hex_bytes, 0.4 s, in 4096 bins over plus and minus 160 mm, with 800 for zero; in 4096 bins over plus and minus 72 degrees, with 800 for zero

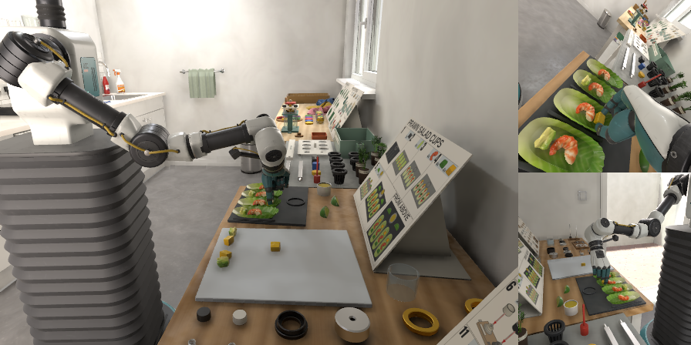R 27 404 938, 0 100 0, 16 0 99, 10, tips 15 29 124, 16 62 125, 7 45 63, -10 43 56, -22 42 51. Base. Camera 434, -1 32 95, 100 2 0

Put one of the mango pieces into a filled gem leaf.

8057FA7B3800800800D067F67E08067F8824806800800800800800800800800800800800800
